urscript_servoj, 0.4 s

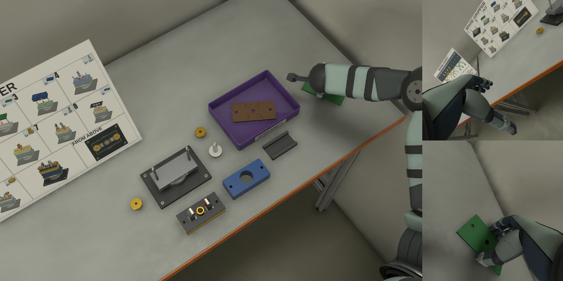R joints 138 39 8 92 59 0 24, 477 -526 13, 0 -1 -100, 20 -98 1, 53, tips 13 7 105, 18 72 105, 3 73 105, -11 69 102. L joints 156 -13 -58 120 -55 -13 -13, 438 351 172, 0 0 -100, -100 0 0, 81, tips 13 10 103, 18 -89 104, 3 -89 105, -11 -90 102. Torso joints 635. Base. Camera 242 156 1039, 32 -31 -89, -76 -65 -5
servoj([2.4038, 0.6892, 0.1391, 1.5995, 1.0354, 0.0058, 0.4163]) # right
rq_move(87) # right
set_thumb([0.013, 0.007, 0.105]) # right
set_index([0.018, 0.072, 0.105]) # right
set_middle([0.003, 0.073, 0.105]) # right
set_ring([-0.011, 0.069, 0.102]) # right
servoj([2.7285, -0.2277, -1.0203, 2.0956, -0.9682, -0.2329, -0.2284]) # left
rq_move(0) # left
set_thumb([0.013, 0.010, 0.103]) # left
set_index([0.018, -0.089, 0.104]) # left
set_middle([0.003, -0.089, 0.105]) # left
set_ring([-0.011, -0.090, 0.102]) # left
set_torso([0.635])
set_base([0.000, 0.000, 0.0000])

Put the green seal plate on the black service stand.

servoj([2.5091, 0.7112, 0.1319, 1.8591, 1.2069, 0.0115, 0.7326]) # right
rq_move(136) # right
set_thumb([0.013, 0.012, 0.104]) # right
set_index([0.018, 0.068, 0.105]) # right
set_middle([0.003, 0.070, 0.105]) # right
set_ring([-0.011, 0.067, 0.102]) # right
servoj([2.7281, -0.2278, -1.0198, 2.0946, -0.9680, -0.2330, -0.2272]) # left
